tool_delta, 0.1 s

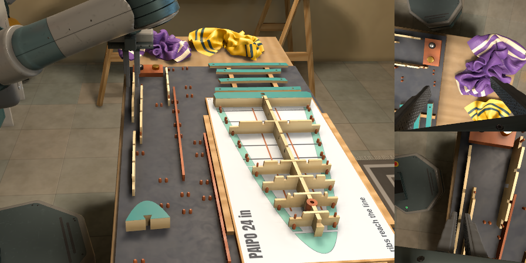R -170 659 1231, 0 100 0, 100 0 10, 15. L -106 514 1565, 0 100 0, -38 0 92, 128. Base. Camera 1620, 2 56 83, 100 -4 0

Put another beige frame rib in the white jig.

R499501510500500500500 L500500500500500500500 B500500500
